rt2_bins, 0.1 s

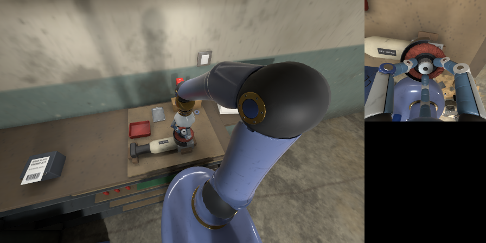R 376 29 137, 0 1 -100, -39 -92 -1, 39, tips 0 -28 147, 24 14 147, -23 14 146. Base. Head -14 52. Camera 13 132 694, 60 -15 -78, -25 -97 0

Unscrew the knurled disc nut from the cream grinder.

0 128 128 128 128 128 87 187 128 129 128 127 127 128 129 128 128 128 128 128 128 128
